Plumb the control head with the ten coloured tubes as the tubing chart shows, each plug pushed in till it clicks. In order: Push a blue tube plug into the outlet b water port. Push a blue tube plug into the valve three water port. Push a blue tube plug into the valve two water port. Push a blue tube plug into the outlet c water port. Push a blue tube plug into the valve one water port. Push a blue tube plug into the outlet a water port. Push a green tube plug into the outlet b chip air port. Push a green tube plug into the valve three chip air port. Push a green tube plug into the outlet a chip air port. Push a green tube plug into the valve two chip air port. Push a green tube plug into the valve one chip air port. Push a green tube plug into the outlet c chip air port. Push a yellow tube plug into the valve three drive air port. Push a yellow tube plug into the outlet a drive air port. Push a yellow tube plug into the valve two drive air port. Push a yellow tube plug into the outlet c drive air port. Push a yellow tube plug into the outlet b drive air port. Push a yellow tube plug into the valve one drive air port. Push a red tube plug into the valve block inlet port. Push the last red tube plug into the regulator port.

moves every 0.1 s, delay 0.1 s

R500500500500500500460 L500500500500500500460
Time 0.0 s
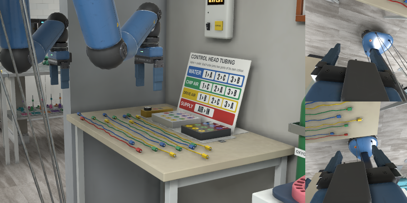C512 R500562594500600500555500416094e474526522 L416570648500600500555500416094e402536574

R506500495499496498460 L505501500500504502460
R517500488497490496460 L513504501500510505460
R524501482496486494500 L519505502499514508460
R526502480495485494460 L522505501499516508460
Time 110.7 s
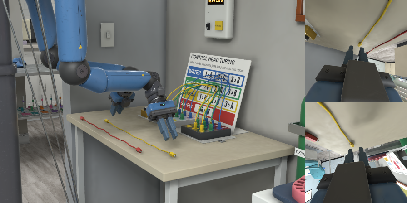C512 R519608605533573441590495544020e441547588 L461609706466573559417505445020e404545680

R493508491489494500500 L487507502505506510500
R495505495494497500500 L492504501503504506500
R498501498498499500500 L497502500
hold
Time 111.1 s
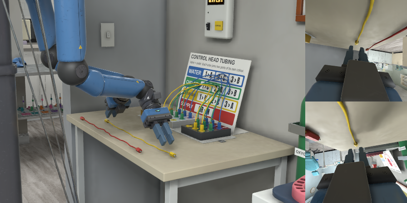C512 R517611603537567436587500550020e440547587 L457611706463566565413500450020e404545679

R500500500
hold
R500500500
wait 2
R504508492 L495508509
R508517486 L490516517
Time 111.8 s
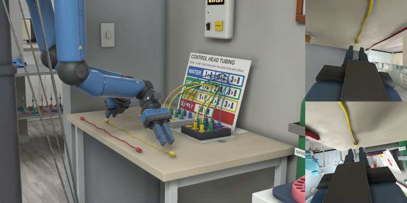C512 R517612601537567436587500550020e441547587 L456612708463567565413500450020e404545680

R509517486 L489516517
R507512490 L492513513
R503506495 L496507507
hold
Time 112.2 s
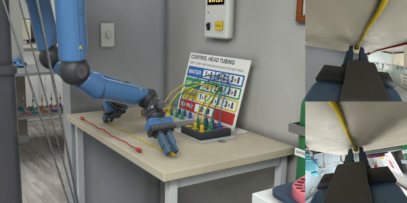C512 R520618597537567436587500550020e442547588 L452618713463567565413500450020e402546681

hold
R500500499500500501480 L500499499500500500480
hold
R500499500500500500500 L500500500
hold
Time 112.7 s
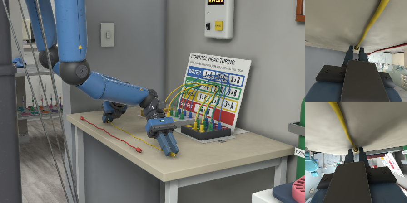C512 R520618596537567436587500550020e442547588 L452618713463567565413500450020e402546681

hold
hold
hold
hold
R503487502504500502500 L503486501495499497500
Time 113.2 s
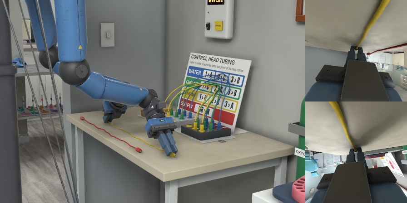C512 R520618596537567436587500550012e441547588 L452618713463567565413500450012e402546681

R506473505509500505500 L507473503491499494500
R509467508513502507500 L511468505488498493500
R512468510515503508500 L515468505486498492500
R515471512516503509500 L518471506485497491500
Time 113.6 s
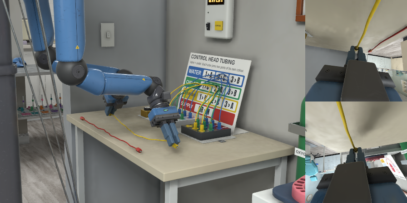C512 R523607599530579446588500548012e441547588 L456607715468579553415500448012e397546682

R517474513516504509500 L520474507485496491500
R518477514515505508500 L522477507486495490500
R518479514515506508500 L521479506486494490500
R517480515516507507500 L522481506486493490500
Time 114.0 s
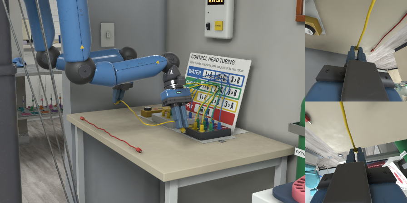C512 R531596605516593466590500543012e450546592 L465596717478592531418500442012e401546684

R516481516516509506500 L522482505487492490500
R515483517515510505500 L523483504488490490500
R515485517514511505500 L523485503489489490500
R515486518512513504500 L523486502491487491500
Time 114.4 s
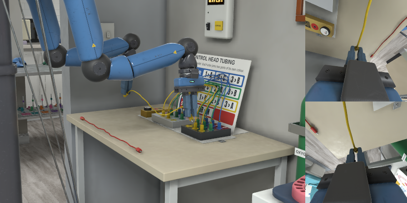C512 R538588612504599488596500529012e462544595 L475588719491599510427500432012e408544689

R513488519511515502500 L523488501493485492500
R510489519509516501500 L522489499494484492500
R508490518508517501500 L520491497495484493500
R507491518507517500500 L519492495497483494500
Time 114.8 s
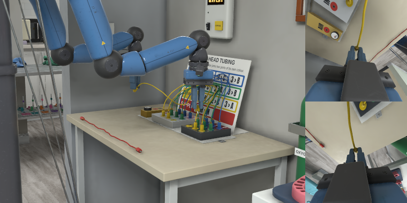C512 R543583621500600503600500507012e469542597 L486583719502600499444500417012e413543692

R505493519506518499500 L518493494498482495500
R503494520505518499500 L519494492498482496500
R501495521504518499500 L520496490498482496500
R500496523505518499500 L520497488498483495500
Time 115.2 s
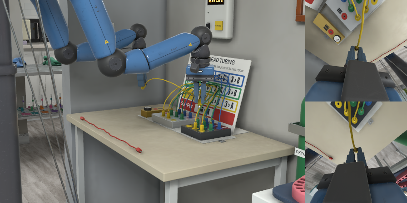C512 R545580629502599511598500479012e470542598 L494580716509600497469500405012e416542692

R498497526507517498500 L521497485499483493500
R495498529509516496500 L522497481499484490500
R493500531510514495500 L524499478499486488500
R491502532512511494500 L525501476499489486500
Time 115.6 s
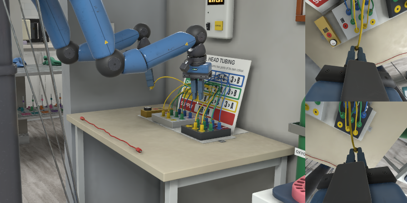C512 R544579641510597520589500455012e466543599 L504579709522598499494500400012e416542689

R490504534515509492500 L524504475500492484500
R490509533516506490500 L524509475500494482500
R491514532516504490500 L523514477501496481500
R493524529515502489500 L522524480501498481500
